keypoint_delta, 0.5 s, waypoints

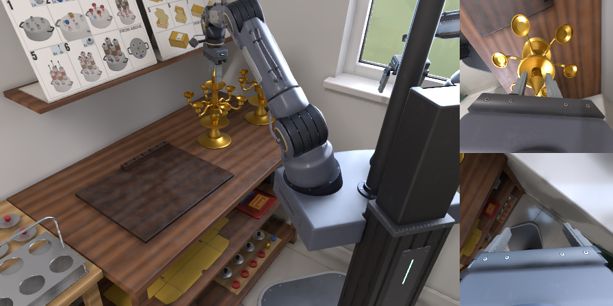R 592 495 1199, -2 97 26, 100 0 8, 110. L -42 524 1328, 0 100 0, -47 0 88, 37. Base. Camera 799, 2 54 84, 100 -3 0

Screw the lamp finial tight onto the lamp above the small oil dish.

R500500500500500500500500501 L500500500470500447530500555 B500500500
